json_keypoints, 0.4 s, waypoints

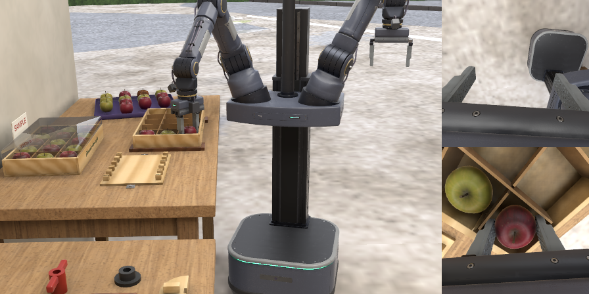R 551 -251 47, 0 0 -100, -86 50 0, 54. L 253 401 251, 0 0 -100, 0 -100 0, 110. Base. Camera 2260 348 578, -91 -26 -31, -27 96 -3
{"right": {"points": [550.9, -251.0, 167.0, 583.2, -269.7, 47.1, 519.2, -232.5, 46.9]}, "left": {"points": [253.1, 400.4, 370.9, 252.9, 335.5, 250.8, 252.9, 465.5, 250.9]}, "base": [0.0, 0.0, 0.000]}

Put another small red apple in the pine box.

{"right": {"points": [551.6, -250.8, 156.8, 590.5, -273.3, 37.0, 513.5, -228.5, 36.7]}, "left": {"points": [253.4, 400.5, 370.8, 253.1, 335.7, 250.7, 253.1, 465.7, 250.8]}}
